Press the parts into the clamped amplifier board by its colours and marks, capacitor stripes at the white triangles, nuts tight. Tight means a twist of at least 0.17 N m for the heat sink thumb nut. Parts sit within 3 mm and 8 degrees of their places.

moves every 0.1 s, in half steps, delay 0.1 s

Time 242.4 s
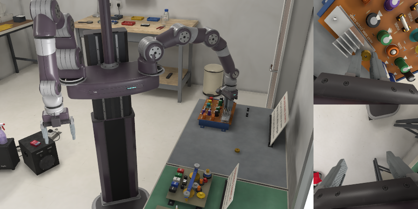C528 R402674505500600501597500526094e401550526 L603718639501600500480500598023e565603625

L497496499500600500500
L497496499500600500500
L497496499500600500500
L497496499500600500500
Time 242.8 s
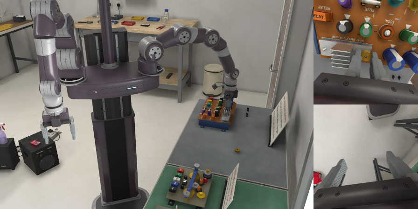C528 R402674505500600501597500526094e401550526 L603718639500600500554500584023e565603625

L497496499500600500500
L497496499500600500500
L497496499500600500500
L497496499500600500500
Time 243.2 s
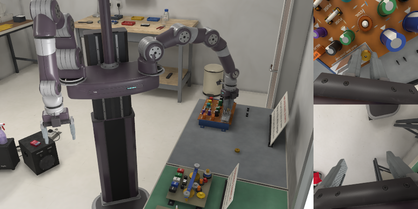C528 R402674505500600501597500526094e401550526 L603718639500600500597500524023e564603625

L497496499500600500500
L497498499500466500500
hold
hold
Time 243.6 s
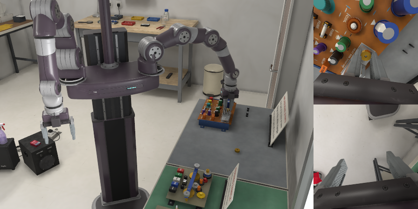C528 R402674505500600501597500526094e401550526 L603718639500600500598500520023e564603625

hold
hold
L497498499500510500500
L497498499500520500500
L497498499500530500500
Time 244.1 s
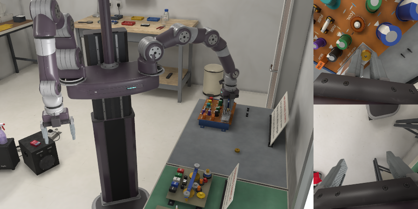C528 R402674505500600501597500526094e401550526 L603718639500600500599500516023e564603625

L497498499500534500500
L497498499500532500500
L497498499500528500500
L497498499500518500500
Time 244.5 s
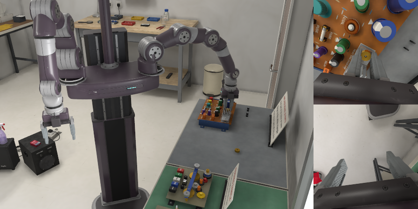C528 R402674505500600501597500526094e401550526 L603718639500600500600500495024e564603625

hold
hold
L497498499500502500517
hold
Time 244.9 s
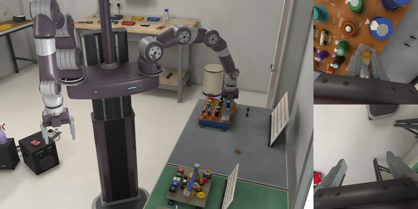C528 R402674505500600501597500526094e401550526 L603718639500600500599500490026e564603625

hold
hold
L498496501
L498492501
L498484501
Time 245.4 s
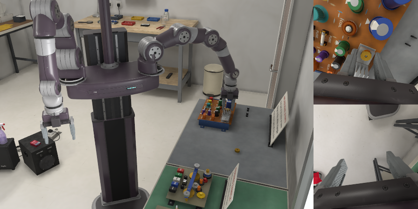C528 R402674505500600501597500526094e401550527 L603717639500600500599500489041e564603625

L497470499
L498456497500498500500
L497446492500494500500
L496444483501488502500
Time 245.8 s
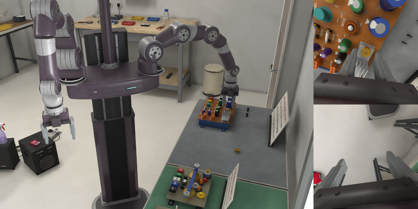C528 R402674505500600501597500526094e401550526 L603710638501600500600499490041e563595624

L497452466501480502500
L496462450500470500500
L495476434498458501500
L495488422498450501500
